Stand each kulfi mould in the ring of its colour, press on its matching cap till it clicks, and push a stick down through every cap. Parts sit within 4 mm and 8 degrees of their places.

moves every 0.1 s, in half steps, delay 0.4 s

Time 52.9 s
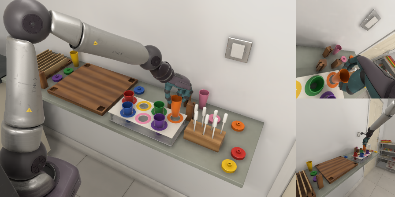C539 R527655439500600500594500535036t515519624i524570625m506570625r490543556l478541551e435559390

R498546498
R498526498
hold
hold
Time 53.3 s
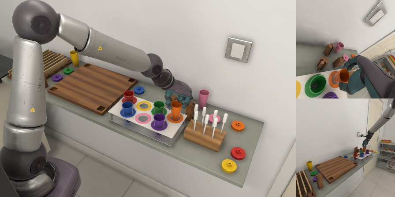C539 R528664439499600500594501535036t515519624i524570625m506570625r490543556l478541551e439562393

hold
hold
Rt501504500i499497500m500498500
Rt499500500i500499500m500499500
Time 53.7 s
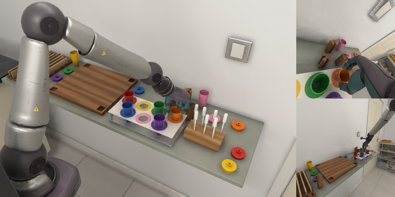C539 R528670439499600500594501535036t515519624i524570625m506570625r490543556l478541551e441563395

Rt500498500i500502500m500502500
R500494498t500496500i500505500m500505500
R500478498t500492500i500511500m500512500r500499502l500499501
R504460502500502500500t500494500i500509500m500510500r500498506l501498505
R524448520504508500500t500498500m500506500r500499504l500499504
R548448543508514499500r500497504l500499503
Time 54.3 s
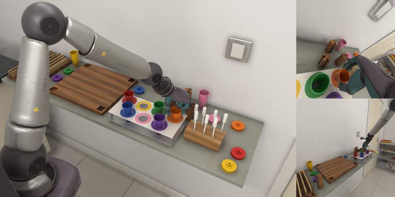C539 R528670439499600500594501535039t515517625i524572625m506571625r490543556l478541551e441563395

R572464565512524499500r500499505l501499504
R587482579516530500500l501499504
R592498586520536500500r500501503
R594502586522538498500r500500502
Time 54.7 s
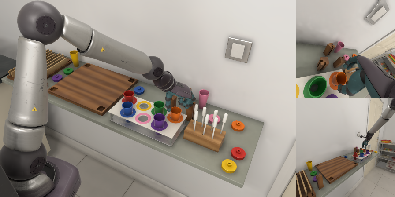C539 R530664440499600501594500533055t515511625i524581625m506581625r490541560l478540555e440563394

R592504584520536498500r500500501l500500501
R587506579518532498500
R566516563512522499500
R542526542508514499500
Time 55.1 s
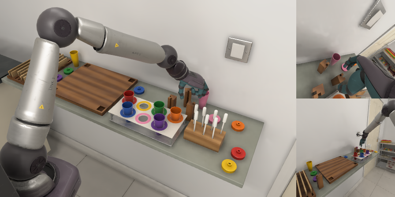C539 R544661454500599511599499516054t515512625i524581625m506581625r490540565l479539559e445570405

R522522520
hold
hold
R498500498
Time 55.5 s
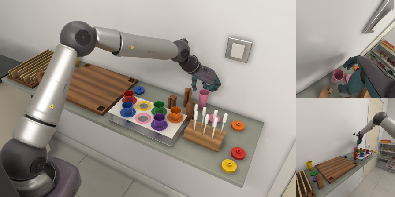C539 R558663467503598519600498499054t515512625i524581625m506581625r490540566l478539559e452583417

hold
hold
R496516498t500505500i500495500m500495500
R494532499
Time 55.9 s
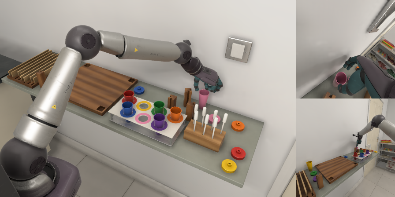C539 R560665469504598521600497497054t515512625i524581625m506581625r490540566l478539559e455588419

R494540499t500505500i500495500m500495500
R496534500t500504500i500495500m500495500
Rt500504500i500495500m500495500
Rt500504500i500495500m500495500
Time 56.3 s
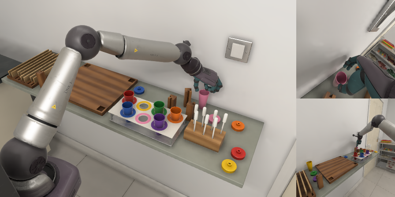C539 R560666469504598521600497497050t515514625i524579625m506579625r490540566l478539559e455588419

R500502498t500505500i500495500m500495500
Rt500502500i499499500m500499500
Rt500507499i499498500m500498499r500500499l500501499
R498496498t501510498i499497499m500497498r500500497l501500497
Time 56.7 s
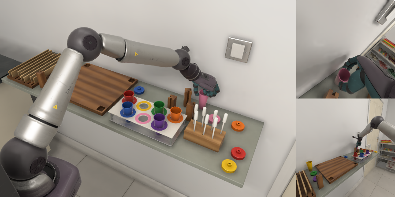C539 R559672469504598521600497497039t515519625i524573625m506573625r490540566l478539559e455590421

R498476498l501501497
R496450496502498500500t500510498i500494499m500494499r500500497
R485416488502492500500r500500497l501501498
R472394479500484500500r500500497l500500498
R453394469500472500500r500500497l500500498
R438410460500460500500
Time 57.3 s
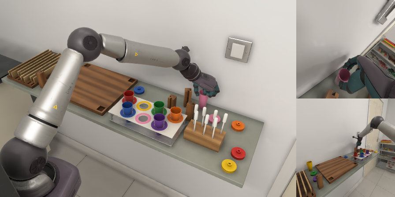C539 R559671469503598520600497497036t515521624i524572625m506572625r490540564l479539557e455590421

R426434454500454500500t501510498i499495499r500501497l500501498
R424452452500452500500
R424466454500450500500
R426472456500450500500r499501498l500501498
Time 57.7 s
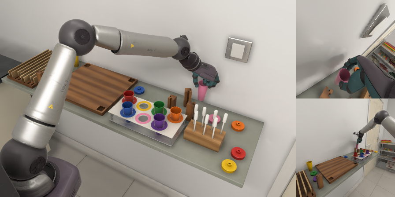C539 R556656466502598521600497505036t514520624i524571625m506571626r490540560l479540554e452580413

R428474457500450500500
R430476459500450500500
R432476461500450500500r500502499
R431476463500450500500e484476438
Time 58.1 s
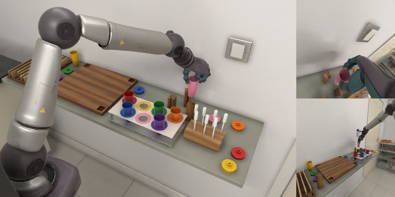C539 R543647459496598521595497531036t515520624i524571625m506571626r490541558l479541553e449566395

R431476465500450500500
R429476465500450500500
R427474467500450500500
R425472466500450500500
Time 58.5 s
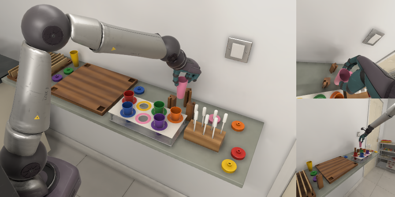C539 R533644453492598519584497554036t515520624i524571625m506571626r490542556l478542551e447560380

R421472468500450500500
R415478467500450502500
R409496467500450502500
R409524467500452502500
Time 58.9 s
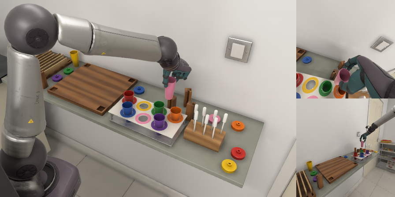C539 R521640447487598516566497575036t515520624i524571625m506571626r490543556l478542551e443556371

R428564473500462500500
R452594481500474500500t502510499
R475600491500486500500
R490584495
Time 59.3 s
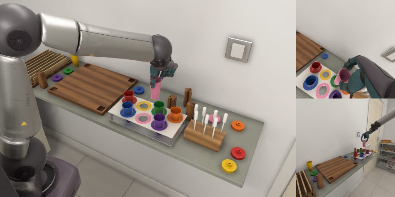C539 R506636441482598511538497592036t515520624i524571625m506571626r490543556l478542551e438554366

R496552498
hold
hold
hold
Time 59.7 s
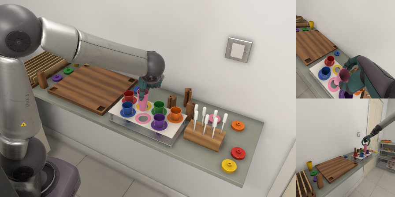C539 R496649438481598507521497598036t515520625i524571625m506571626r490543556l478542551e440555366

hold
R502508498500500498500
R502518498500500496500
R502532498
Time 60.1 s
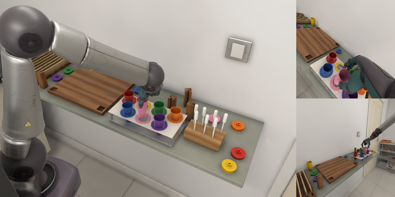C539 R496655438481598507520497598036t516520625i524571625m506571626r490543556l478542551e443556367

R500542498
R500554498
R498558498
R498552500
R498538500
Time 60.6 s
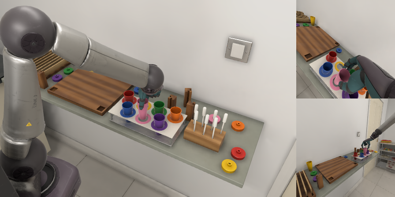C539 R496658438482598507520496598036t516520625i524571625m506571626r490543556l478542551e445556368

R498520500
Rt500510498
hold
hold
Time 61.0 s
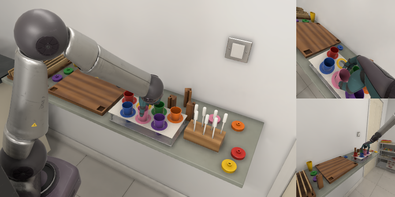C539 R496667437482598507520496598036t516520625i524571625m506571626r490543556l478542551e450558369

Rt500507499i499496499m500496499
Rt500502500i500499500m500499500
Rt500499500i500501500m500501500
Rt500497500i500504500m500503500
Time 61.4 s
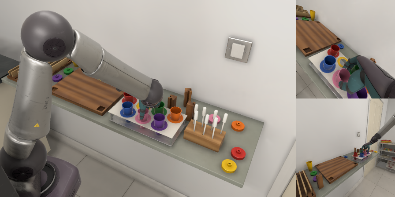C539 R496670438482598507520496598036t515520625i524571625m506571626r490543556l478542551e452559370

Rt500495500i500505500m500505500
R500494498t500485500i500515500m500517500r500498504l500498504
R498476498t500489500m500514500l500499503
R494458503r500498507l501498506
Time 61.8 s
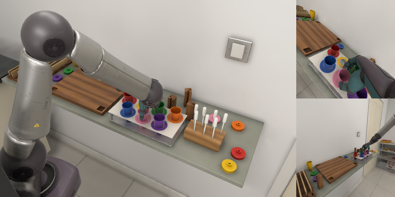C539 R496670438482598507520496598038t515519625i524572626m506571626r490543556l478542551e452559370

R475446528500498498500r500500504
R452448554502494496500r500500502l500500503
R432462580503492494500r500500502l500500502
R418478596505490492500t500501500r500500502
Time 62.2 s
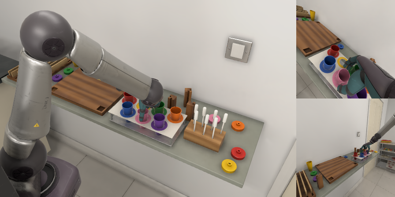C539 R496669438482598507520496598063t515507625i524585626m506586626r490541559l478540554e452559369

R411492604505490492500r500500502
R409496605505488490500r500500502l501500501
R409498605505486490500
R409498605507486489500r500499501
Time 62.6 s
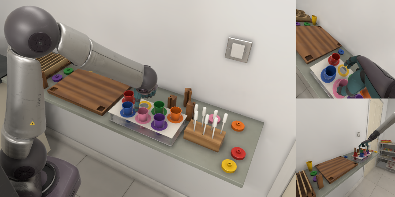C539 R490661445484598508518495598067t515506625i524588625m506588626r490541563l478540558e445556369

R409498605507486489500
R407498605507484487500
R407496605507484487500
R407496605507484487500
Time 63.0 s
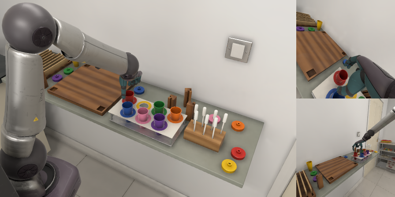C539 R478660460488599509512493599066t515506625i524588625m506588626r490541565l479539559e443556374

R409496605507484487500
R409498605507482487500
R409498605507482487500
R409498605507482487500
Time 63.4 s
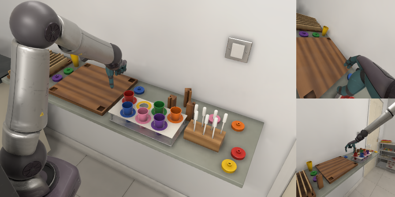C539 R461660481494599511501489599066t515506625i524588625m506588626r490540566l479539559e442558382

R409496605507484487500
R409498605507484487500
R409498603507484489500
R409498603507484489500
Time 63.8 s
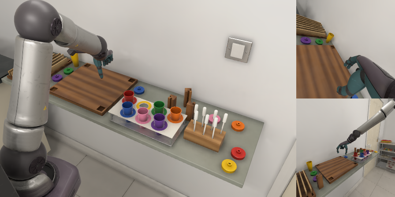C539 R448660497500599514492486599066t515506625i524588625m506588626r490540566l479539559e439562394

R409496603507486489500
R409496605507486489500
R409498603507486489500
R411498604507488491500
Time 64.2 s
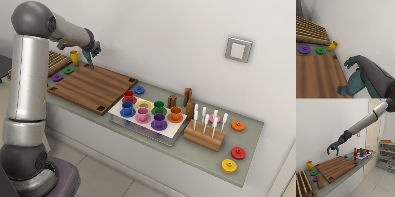C539 R433660515506598518481484597066t515506625i524588625m506588626r490540566l479539559e430567407

R413498602507490493500
R418500596505490492500
R436512574
R457522548
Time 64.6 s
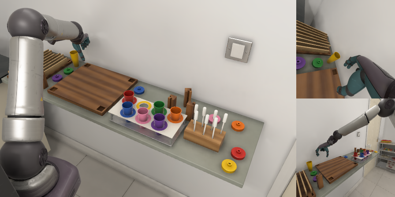C539 R416659536511597522471482594066t515506625i524588625m506588626r490540566l479539559e419576419

R480520522504498498500
R493510507
hold
hold
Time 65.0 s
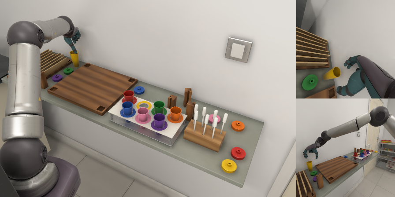C539 R402660552514596525464482592066t515506625i524588625m506588626r490540566l479539559e409590430

hold
hold
hold
hold
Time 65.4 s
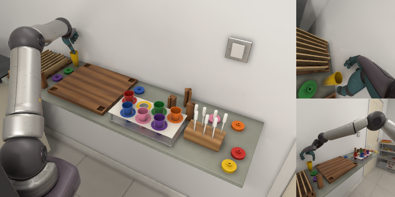C539 R400663555515595526463481591066t515506625i524588625m506588626r490540566l479539559e408594432

R504496496
hold
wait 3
R500524498498500500500t500504500i500495500m500495500
R500548500e492528515
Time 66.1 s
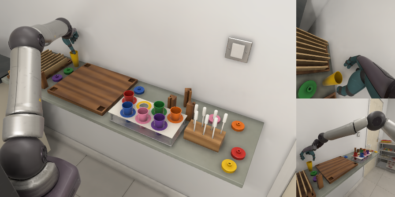C539 R400663555515595527463480591066t515506625i524588625m506588626r490540566l479539559e408594432

R500560500t500504500i500495500m500495500
R500552498t500504500i500495500m500495500
R500532496i500495500m500495500
Rt500504500i500495500m500494500
Rt500504500i500495500m500494500
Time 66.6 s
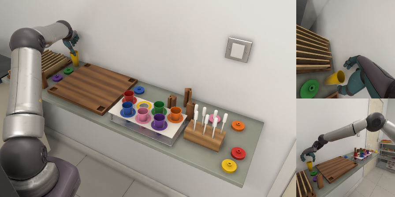C539 R400667555515596526463481591059t515509625i524583625m506583626r490540566l479539559e408596433

Rt500504500i500495500m500494500
Rt500504500i500494500m500494500
R502494498t500504500i500494500m500494500
R505476494t500505500i500494500m500494500
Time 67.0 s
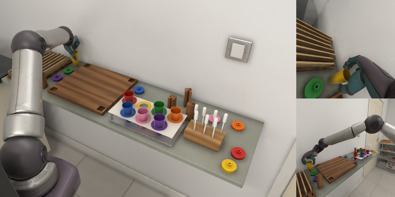C539 R400673555515596526463481591049t515514625i524577626m506577626r490540566l479539559e407598434

R511454489500502502500t500500499i500494500m500499500
R534440465500506502500i500497500m500500499
R558440440500510500500t500507499i499498499m500496498
R581452416500516500500t501512499i499498499m500494498r500500497l500500498
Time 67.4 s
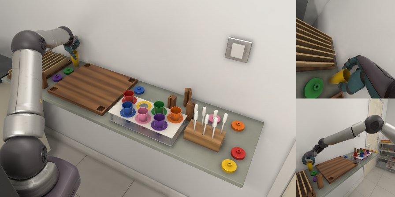C539 R400673555515596525463481591038t515517625i524570626m506570626r490540566l479539559e407599434

R592462403500518500500t501509499m500496499
R599470397500522500500m500496499r500500497l500500497
R599472395498524500500t500508499i500496499m500495499r500500497
R599474395498526500500t500509499r500500497l501501498
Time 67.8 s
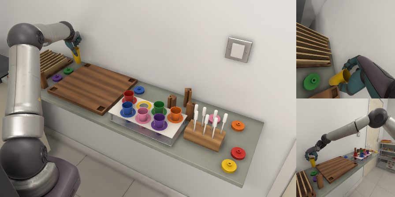C539 R406664550515596525467481592036t515517624i524568625m506569625r490540566l479539559e409591430

R601474396498528500500t500510499i499496499r500500497l501501498
R601474396500530500500m500495498r500500497l501501498
R601474396500530500500l500500498
R599474397500530500500r500501498l500500498
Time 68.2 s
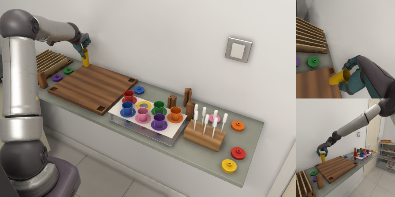C539 R421659533518596523479481596035t516518624i524568625m506569626r490540562l479539556e413576418

R599474397498532500500
R599474397498532500500
R599474395498532500500r499501499l500501499
R601474396498532500500
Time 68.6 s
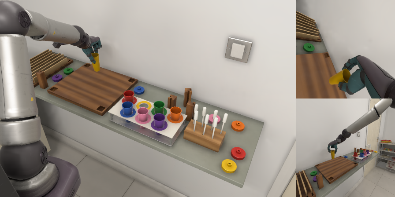C539 R438655516521596520495481598035t516518625i524568625m506568625r490540559l479540553e414566406

R601476398498530500500
R599476397498530500500t499510499r500501499l500501499
R599476397500530500500
R599474397500528498500
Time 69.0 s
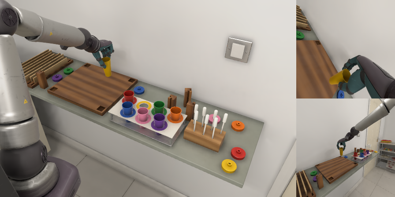C539 R455651499525596515513481597035t516518625i524568625m506568625r490541557l479541552e413560395

R601476398500526498500e505486454
R601480396498524500500e512488457
R599490397498520500500e522490460
R585516410500516500500
